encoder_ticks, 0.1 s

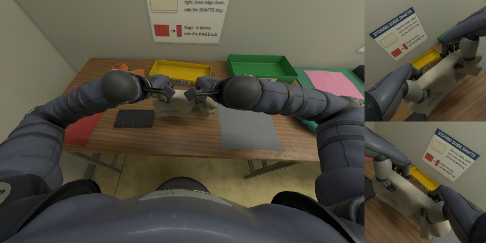R joints 73 37 -71 138 40 -90 81, 440 -36 1002, 16 20 -97, 96 21 21, 6, tips 17 40 123, 21 64 125, 4 58 124, -12 57 122, -28 60 109. L joints 59 41 -55 140 40 -92 70, 441 73 1001, 16 -21 -97, -96 21 -20, 10, tips 15 -34 124, 21 -61 125, 4 -57 125, -13 -53 122, -27 -55 109. Torso joints 655. Base. Head 3 58. Camera 119 3 1351, 53 3 -85, 5 -100 0
2880,2470,1245,3619,2500,1021,2972,6,17,40,123,21,64,125,4,58,124,-12,57,122,-28,60,109,2725,2515,1421,3646,2503,1001,2842,10,15,-34,124,21,-61,125,4,-57,125,-13,-53,122,-27,-55,109,655,0,0,2048,2082,2709

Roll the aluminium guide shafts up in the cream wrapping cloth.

2880,2471,1246,3619,2501,1023,2970,0,16,46,121,21,57,123,4,58,124,-12,57,122,-28,60,109,2725,2514,1421,3645,2505,1001,2842,7,15,-36,124,21,-60,125,4,-58,125,-13,-53,122,-27,-55,109,655,0,0,2048,2082,2708
